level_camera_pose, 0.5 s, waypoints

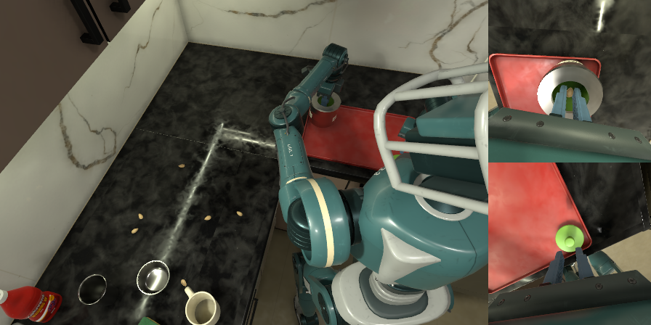R 479 836 554, 0 100 0, 84 0 -54, 24. L 244 834 788, 1 100 1, 46 -1 89, 13. Base. Camera 927, -6 84 54, 100 7 0
R620709388500600500584500446024 L561709447501600501546499589013 B500500500

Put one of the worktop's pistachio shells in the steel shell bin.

L561719447501600501546499589011
